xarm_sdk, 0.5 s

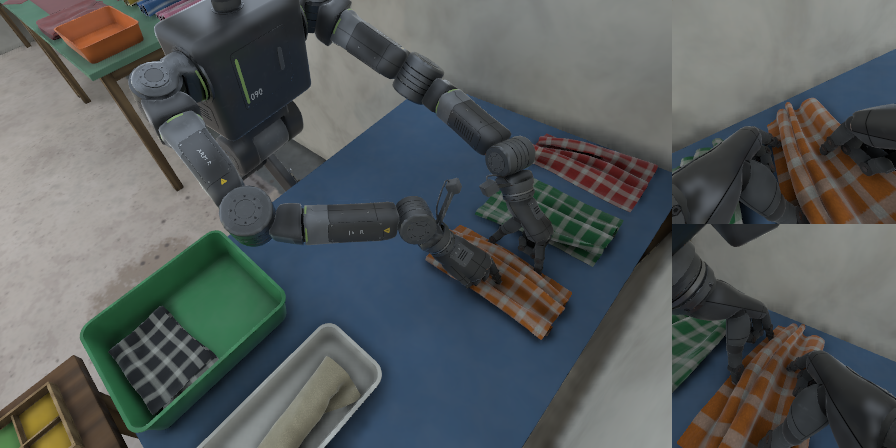R 659 5 13, 0 37 -93, 100 0 0, 69, tips 15 -10 123, 15 104 124, 7 44 74, -10 40 66, -22 39 60. L 715 77 13, -3 -31 -95, -100 9 0, 69, tips 15 10 123, 15 -104 124, 6 -43 74, -10 -40 66, -21 -39 60. Base. Camera 778 -454 740, -48 39 -79, 74 66 -12
right.set_servo_cartesian([658.8, 4.8, 12.6, -179.8, -21.8, 90.1])
right.set_gripper_position(612)
right.move_thumb(15.2, -10.3, 123.4)
right.move_index(15.2, 104.1, 124.2)
right.move_middle(6.6, 43.6, 74.0)
right.move_ring(-9.6, 40.2, 65.7)
right.move_little(-21.6, 38.8, 59.5)
left.set_servo_cartesian([715.0, 76.5, 13.1, 179.8, -17.9, -94.9])
left.set_gripper_position(613)
left.move_thumb(15.1, 10.5, 123.3)
left.move_index(15.1, -104.4, 124.1)
left.move_middle(6.2, -43.1, 73.9)
left.move_ring(-10.2, -40.5, 66.2)
left.move_little(-21.4, -38.9, 59.9)
base.move(0.0, 0.0, 0.0)

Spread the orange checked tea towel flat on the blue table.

right.set_servo_cartesian([644.7, 4.7, 12.3, -179.8, -21.7, 90.0])
right.set_gripper_position(608)
right.move_thumb(15.0, -10.4, 123.3)
right.move_index(15.1, 104.1, 124.5)
right.move_middle(6.5, 43.6, 73.7)
right.move_ring(-9.6, 39.5, 65.1)
right.move_little(-21.5, 38.8, 59.6)
left.set_servo_cartesian([700.5, 77.0, 11.4, 179.6, -17.9, -94.8])
left.set_gripper_position(606)
left.move_thumb(15.1, 9.9, 123.2)
left.move_index(14.9, -103.9, 123.7)
left.move_middle(6.2, -43.1, 74.0)
left.move_ring(-10.2, -40.5, 66.3)
left.move_little(-21.2, -38.9, 60.0)
base.move(0.0, -0.1, 0.0)
